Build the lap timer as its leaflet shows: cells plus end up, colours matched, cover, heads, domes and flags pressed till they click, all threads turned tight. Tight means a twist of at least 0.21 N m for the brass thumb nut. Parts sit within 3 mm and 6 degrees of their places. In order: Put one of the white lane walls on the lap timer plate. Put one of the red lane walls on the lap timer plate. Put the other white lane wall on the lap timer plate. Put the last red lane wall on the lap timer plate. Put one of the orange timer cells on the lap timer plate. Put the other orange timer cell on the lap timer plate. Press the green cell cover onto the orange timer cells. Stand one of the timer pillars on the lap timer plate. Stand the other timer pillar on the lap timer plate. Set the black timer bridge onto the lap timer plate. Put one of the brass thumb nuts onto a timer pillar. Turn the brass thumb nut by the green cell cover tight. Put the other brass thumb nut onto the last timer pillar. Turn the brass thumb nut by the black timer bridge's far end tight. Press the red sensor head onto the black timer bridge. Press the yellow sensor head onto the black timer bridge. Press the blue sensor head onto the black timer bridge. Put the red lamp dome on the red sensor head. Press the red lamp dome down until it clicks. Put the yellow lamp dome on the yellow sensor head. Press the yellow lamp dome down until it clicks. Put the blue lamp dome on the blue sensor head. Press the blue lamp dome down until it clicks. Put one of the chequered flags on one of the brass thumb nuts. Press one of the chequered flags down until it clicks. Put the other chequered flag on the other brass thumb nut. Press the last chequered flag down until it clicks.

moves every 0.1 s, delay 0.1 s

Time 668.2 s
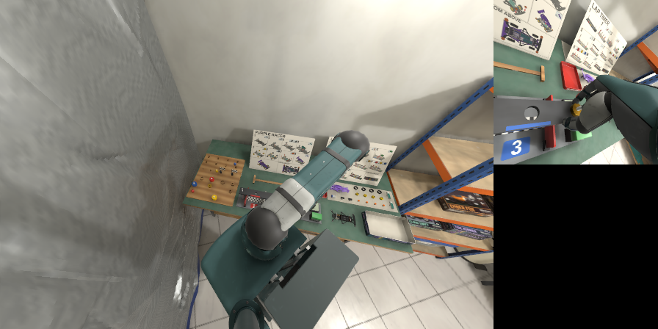C554 R589733347500600500578500563019t516525624i516574626m507544574e576593331

Ri498493499
Ri498491499
R500501492500502500500i498490498
R499501489i498489498
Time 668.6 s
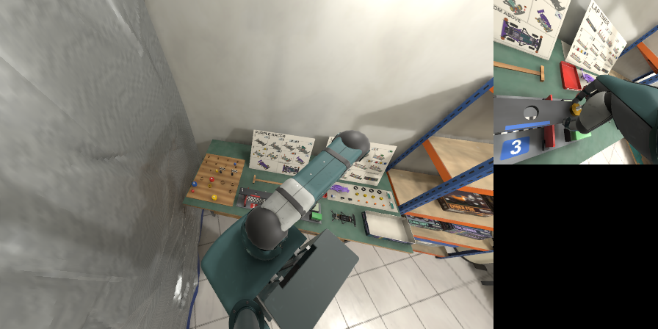C554 R589733347501600500578499563019t516525624i516574626m507544574e576593331

Ri498488498
Ri498485497
R500500490i498484497
Ri498482497
R500501490i498481496
